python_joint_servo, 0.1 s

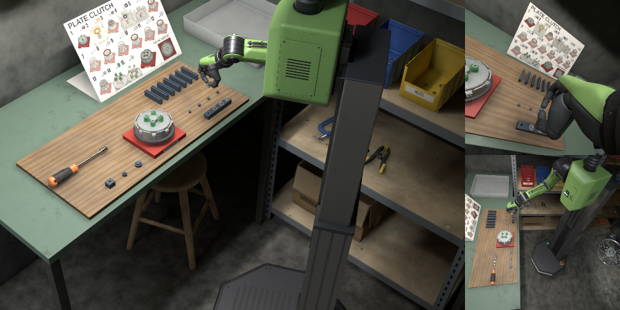R joints -19 32 121 -76 57, 373 -342 1008, 0 0 -100, 78 -63 0, 0, tips 18 35 107, 19 55 108, 7 44 67, -10 41 59. Torso joints 929. Base. Camera -67 1321 2317, 15 -71 -69, -97 -24 4
arm.servo_j([-0.331, 0.563, 2.107, -1.329, 0.994])
arm.gripper.move(0.000)
arm.move_thumb(0.018, 0.035, 0.107)
arm.move_index(0.019, 0.055, 0.108)
arm.move_middle(0.007, 0.044, 0.067)
arm.move_ring(-0.010, 0.041, 0.059)
torso.move(0.929)
base.move(0.000, 0.000, 0.000)

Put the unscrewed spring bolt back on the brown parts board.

arm.servo_j([-0.327, 0.543, 2.061, -1.273, 0.957])
arm.move_thumb(0.018, 0.038, 0.105)
arm.move_index(0.020, 0.052, 0.106)
base.move(0.000, 0.000, 0.001)
